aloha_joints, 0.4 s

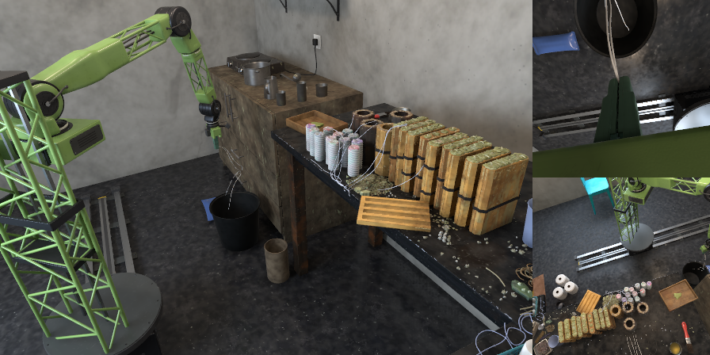R joints 15 74 93 -2 13 32, 854 -212 651, -1 0 -100, -72 -70 1, 0. Torso joints 809. Base. Camera -859 -1143 1524, 82 31 -49, 31 -95 -8
[0.260, 1.296, 1.624, -0.027, 0.228, 0.565, 0.00, 0.809, 0.000, 0.000, 0.000]

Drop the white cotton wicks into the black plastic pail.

[0.258, 1.410, 1.534, -0.031, 0.198, 0.569, 0.00, 0.809, 0.000, 0.000, 0.000]
